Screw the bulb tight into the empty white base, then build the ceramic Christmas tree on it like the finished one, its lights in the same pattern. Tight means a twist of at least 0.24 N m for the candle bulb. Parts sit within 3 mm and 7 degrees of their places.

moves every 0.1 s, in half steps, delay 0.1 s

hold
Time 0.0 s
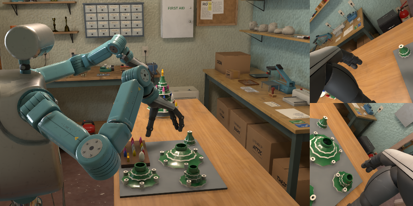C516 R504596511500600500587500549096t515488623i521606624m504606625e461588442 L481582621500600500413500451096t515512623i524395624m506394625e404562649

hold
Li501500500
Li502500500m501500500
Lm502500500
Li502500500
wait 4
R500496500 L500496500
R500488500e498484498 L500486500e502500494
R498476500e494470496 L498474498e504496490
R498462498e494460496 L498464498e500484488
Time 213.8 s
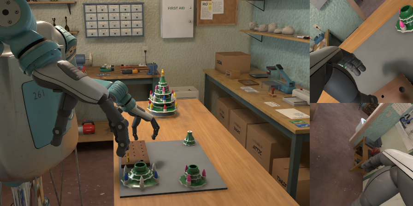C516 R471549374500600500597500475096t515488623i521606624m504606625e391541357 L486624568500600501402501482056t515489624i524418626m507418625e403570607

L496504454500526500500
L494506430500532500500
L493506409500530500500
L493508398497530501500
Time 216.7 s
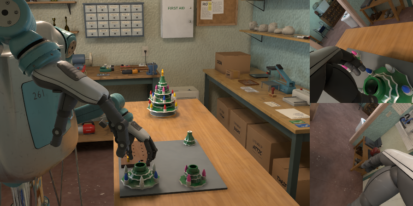C516 R471549373500600500597500475096t515488623i521606624m504606625e391541357 L483628524500600500406500535056t515489624i524418626m507418625e394598553

hold
L500516500e500498515
L500530500e499498532
L500536500e502496540
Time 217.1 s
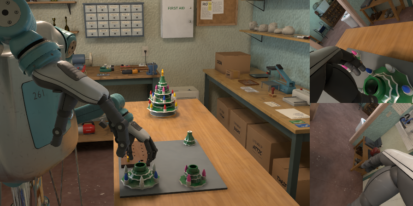C516 R471549374500600500597500475096t515488623i521606624m504606625e391541357 L483629524500600500406500535056t515489624i524418626m507418625e394598554

L500532500t500497500i500503500m500503500e504496539
L500520500t500495500i500505500m500505500e502496525
Li500505500m500505500e500498509
Lt500496500i500505500m500505500
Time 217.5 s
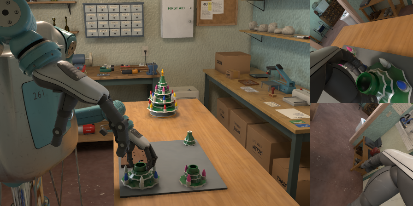C516 R471549374500600500597500475096t515488623i521606624m504606625e391541357 L483635524500600500406500535051t515487624i524420626m507420625e395597561

Lt500496500i500505500m500505500
Lt500496500i500506500m500505500
Lt500496500i500506500m499500500
Lt500501500i500506500
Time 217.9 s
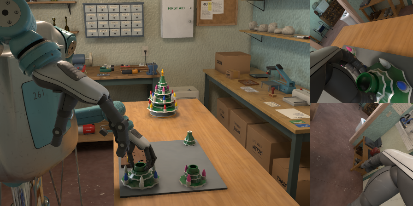C516 R471549374500600500597500475096t515488623i521606624m504606625e391541357 L483635524500600500406500535042t515483625i524427626m507424626e395597561

Lt500495499i500503499m500503499
Lt501484497i499507498m500508498
L500496500500498500500t501482497i499507498m500509498
L500476504500496500500t501485497m500507498e512498523
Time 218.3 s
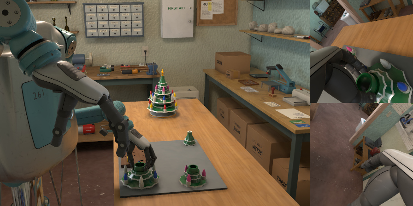C516 R471549374500600500597500475096t515488623i521606624m504606625e391541357 L483635524500600500406500535040t515482624i524429625m506425625e395597561

L500452515500492500500t502483497i499509498m500507498e522494549
L498436543500478500500t502481496i499511498m500508498e514492548
L497430571500464500500t502478495i498512497m500510497e495492526
L493436598500460500500t502475494i498514497m500511497
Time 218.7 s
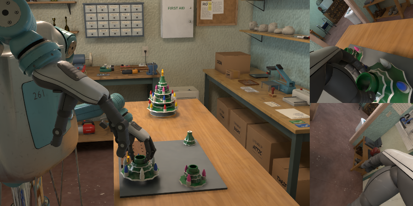C516 R471549374500600500597500475096t515488623i521606624m504606625e391541357 L483627529500600500404500527037t515480624i524429625m506427625e397596568

L491448617500460500500t503472492i498515496m500512496
L493460628500462500500
L493468633502464501500
L491474632502466501500t503473492
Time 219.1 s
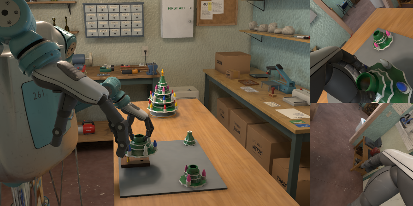C516 R471549374500600500597500475096t515488623i521606624m504606625e391541357 L481616552500600499400500499036t515480624i524429625m507428625e392592574

L491480632502468501500
L490484634502466501500
L492484635502464501500
L491488632501460498500
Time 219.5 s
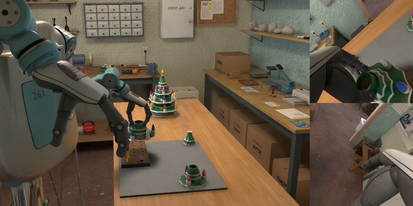C516 R471549374500600500597500475096t515488623i521606624m504606625e391541357 L479611580500600500403500474036t515480624i524429625m507428625e388588580

L493490624501458498500
L493492598502462501500
L497494569502468501500
L499498537502480501500
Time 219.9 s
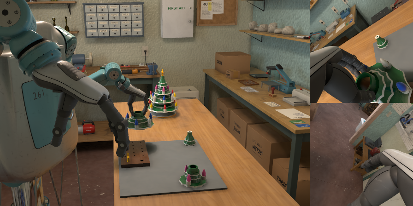C516 R471549374500600500597500475096t515488623i521606624m504606625e391541357 L478609606500600499415500448036t515480624i524429625m507428625e390587584

hold
hold
hold
hold
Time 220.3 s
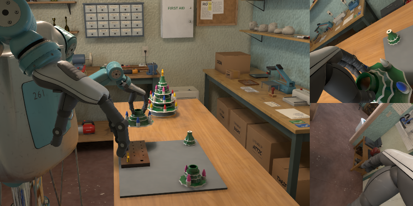C516 R471549374500600500597500475096t515488623i521606624m504606625e391541357 L477609611500600500420500440036t515480624i524429625m507428625e391587584

B500501500
B498504500
B496510500
B493517500
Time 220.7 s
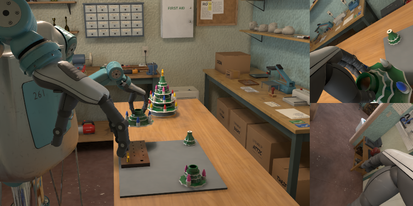C516 R471549374500600500597500475096t515488623i521606624m504606625e391541358 L477609611500600500420500440036t515480624i524429625m507428625e391587584

B490525500
B487532500
B485538499
B483543499
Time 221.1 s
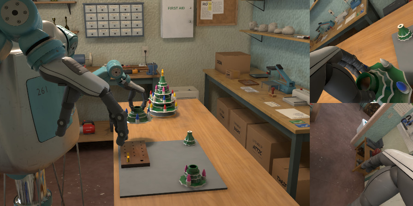C516 R469549388500600500597500475096t515488623i521606624m504606625e390541369 L476609625500600500420500440036t515480624i524429625m507428625e390587596

B481548500
B479552500
B477556499
B476560499
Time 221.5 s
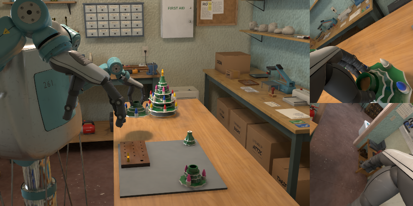C516 R466549411500600500597500474096t515488623i521606624m504606625e387541392 L473609648500600500420500441036t515480624i524429625m507428625e387587618

B475562500
B474563500
B474564499
B474564499
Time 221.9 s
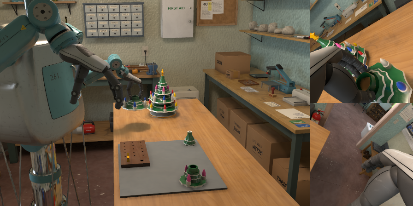C516 R462549442500600500597500474096t515488623i521606624m504606625e383541422 L469609678500600500419500441036t515480624i524429625m507428625e383587648

B475562500
B476560500
B477558499
B478556499
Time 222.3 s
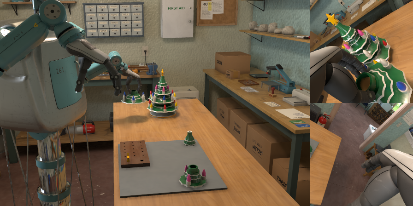C516 R458549471500600500597500474096t515488623i521606624m504606625e379541452 L466609708500600500419500441036t515480624i524429625m507428625e380587678

Lt504473493m499512496 B479551500
B481546500
B483541499
B486536499
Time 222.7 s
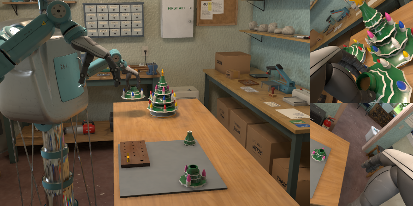C516 R455549496500600500597500474096t515488623i521606624m504606625e376541477 L463609732500600500419500441036t516480624i524429625m506428625e377587703

B488529500
B491522500
B494515500
B497508500
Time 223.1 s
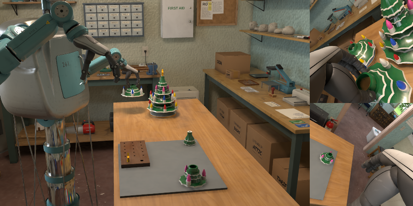C516 R453549509500600500597500474096t515488623i521606624m504606625e374541491 L462609745500600500419500441036t516480624i524429625m506428625e375587718

hold
hold
hold
hold
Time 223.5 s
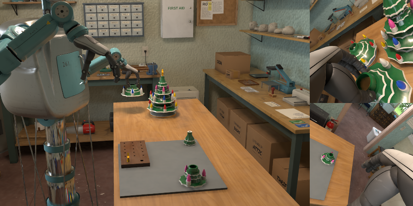C516 R453549509500600500597500474096t515488623i521606624m504606625e374541493 L462609746500600500419500441036t516480624i524429625m506428625e375587720

hold
L512496527500498500500
L529494554500496500500
L557492569
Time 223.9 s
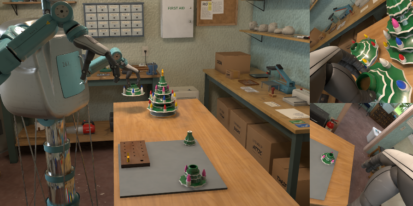C516 R453549509500600500597500474096t515488623i521606624m504606625e374541493 L463609750500600500420500440036t516480624i524429625m506428625e376587721

L585492570500498500500t502473492
L600490570501498498500
L605490570501496498500
L604490572
